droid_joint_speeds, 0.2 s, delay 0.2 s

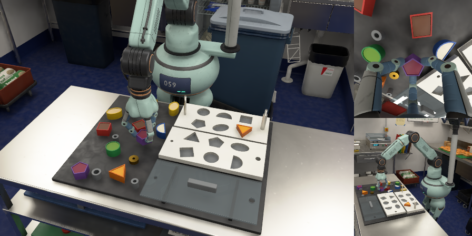R joints -5 38 87 -1 50 -99, 558 43 64, -1 0 -100, -24 97 0, 40, tips 0 -28 146, 24 14 146, -24 13 146. Torso joints 314. Base. Camera 1255 361 711, -76 -23 -61, -29 96 0

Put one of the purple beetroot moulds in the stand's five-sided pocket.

[-0.35, -0.31, 0.49, -0.01, -0.16, 0.52, 0.83, 0.000, 0.000, 0.000, 0.000, 0.000, 0.000, 0.000, 0.000, 0.000, 0.000, 0.000, 0.000, 0.00]
